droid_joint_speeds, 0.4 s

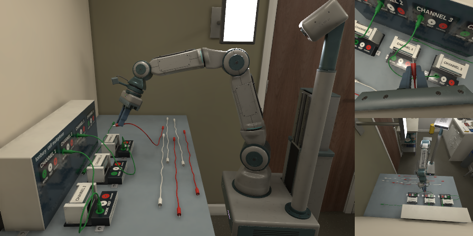R joints 19 12 18 91 14 55 -40, 610 22 193, 39 24 -89, 54 -84 1, 10. Torso joints 369. Base. Camera 344 945 530, 4 -95 -32, -100 -5 2

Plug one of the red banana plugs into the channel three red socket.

[-0.33, 0.34, -0.24, -0.49, -0.45, -0.02, 1.00, 1.00, 0.000, 0.000, 0.000, 0.000]
